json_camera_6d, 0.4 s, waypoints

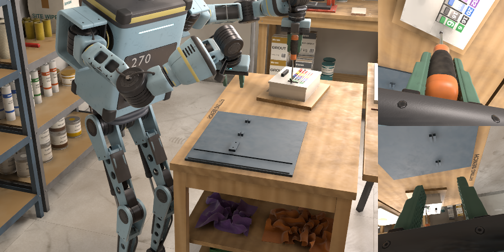R 146 -142 1654, 15 52 84, -97 -10 23, 44. L 428 -315 2052, 1 91 42, 96 11 -25, 29. Base. Camera 1678, -1 -90 -43
{"right": {"position": [0.146, -0.142, 1.654], "rotation": [-0.203, 0.847, -0.491, -0.968, -0.099, 0.229], "gripper": 0.044}, "left": {"position": [0.428, -0.315, 2.052], "rotation": [0.272, -0.404, 0.873, 0.962, 0.105, -0.251], "gripper": 0.029}, "base": [0.000, 0.000, 0.000]}

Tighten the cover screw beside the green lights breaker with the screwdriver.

{"right": {"position": [0.146, -0.142, 1.654], "rotation": [-0.202, 0.847, -0.491, -0.968, -0.099, 0.229], "gripper": 0.044}, "left": {"position": [0.427, -0.310, 2.054], "rotation": [0.815, -0.252, 0.521, 0.579, 0.337, -0.742], "gripper": 0.000}, "base": [0.000, 0.000, 0.000]}
